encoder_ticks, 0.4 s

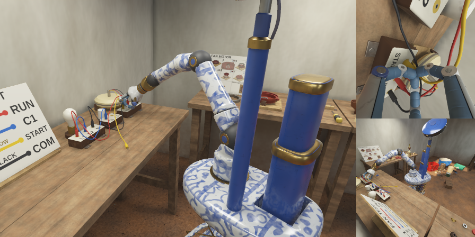R joints 12 37 12 84 50 22 -71, 759 43 72, 70 33 -64, 59 25 77, 1, tips 0 -7 130, 8 3 134, -9 3 133. Torso joints 358. Base. Camera -370 763 542, 64 -66 -39, -71 -70 3
2185,2469,2179,3007,2622,2295,1237,1,0,-7,130,8,3,134,-9,3,133,358,0,0,2048

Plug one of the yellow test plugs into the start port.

2184,2461,2176,3009,2619,2300,1244,25,0,-20,133,18,10,132,-17,11,132,358,0,0,2048
